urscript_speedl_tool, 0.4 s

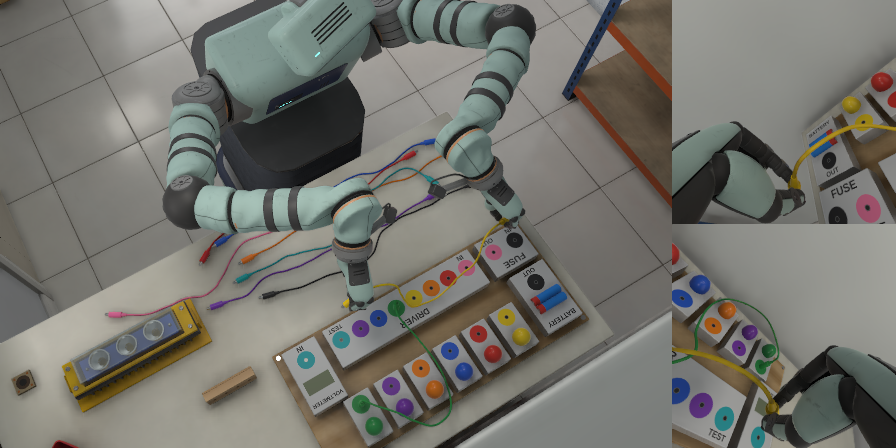R 16 1152 345, -19 98 -4, 24 1 -97, 2, tips 12 29 104, 14 48 105, 6 37 53. L 290 1150 492, 16 99 3, -76 10 64, 1, tips 11 -30 104, 14 -49 105, 5 -37 53. Base. Camera 2180, -1 92 39, 100 1 0

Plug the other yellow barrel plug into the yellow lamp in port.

speedl(in_tool([0.148, 0.096, -0.032, 0.02, 0.69, -0.08]), a=5) # right
rq_move(255) # right
set_thumb([0.000, 0.000, -0.002]) # right
set_index([0.000, 0.000, 0.000]) # right
set_middle([0.000, 0.000, 0.000]) # right
speedl(in_tool([0.080, -0.122, 0.018, -0.06, 0.68, -0.17]), a=5) # left
rq_move(255) # left
set_thumb([0.000, 0.000, 0.000]) # left
set_index([0.000, 0.000, 0.000]) # left
set_middle([0.000, 0.000, 0.000]) # left
set_base([0.000, 0.000, 0.000])
